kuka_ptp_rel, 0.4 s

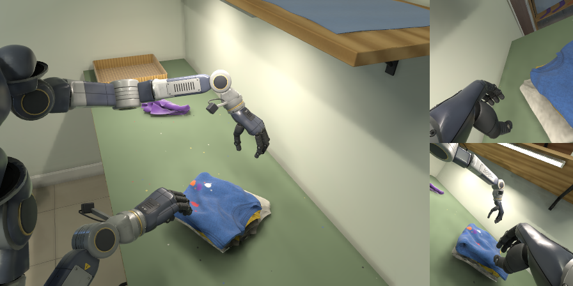R joints 100 38 -139 135 -10 -35 35, 380 -43 946, 50 32 -81, 68 43 59, 13, tips 15 33 124, 21 62 126, 4 60 125, -12 60 121, -28 66 109. L joints 29 72 -63 52 78 -67 -33, 667 168 933, 1 1 -100, -68 73 0, 50, tips 15 -15 125, 21 -79 126, 4 -80 126, -12 -80 122, -28 -83 110. Torso joints 568. Base. Camera 281 -650 1563, 26 79 -56, 95 -31 1

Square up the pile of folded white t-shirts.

R: PTP_REL {A1 1.58, A2 -1.35, A3 -6.89, A4 -8.99, A5 -22.88, A6 8.38, A7 18.82}
R: GRIP(0.0)
R: SET_thumb({thumb_x 0.6, thumb_y 7.0, thumb_z -2.4})
R: SET_index({index_x 0.0, index_y -7.0, index_z -1.9})
R: SET_middle({middle_x 0.0, middle_y -2.1, middle_z -0.3})
R: SET_ring({ring_x -0.1, ring_y -1.1, ring_z 0.2})
R: SET_little({little_x 0.9, little_y -4.6, little_z 0.1})
L: PTP_REL {A1 -1.03, A2 -3.27, A3 -1.58, A4 0.08, A5 -2.01, A6 3.75, A7 1.20}
L: GRIP(96.0)
L: SET_thumb({thumb_x -0.1, thumb_y 16.4, thumb_z -1.0})
L: SET_index({index_x -0.5, index_y -16.1, index_z -1.2})
L: SET_middle({middle_x -0.1, middle_y -18.1, middle_z 0.2})
L: SET_ring({ring_x 0.0, ring_y -18.3, ring_z -0.7})
L: SET_little({little_x 0.4, little_y -14.1, little_z -6.1})
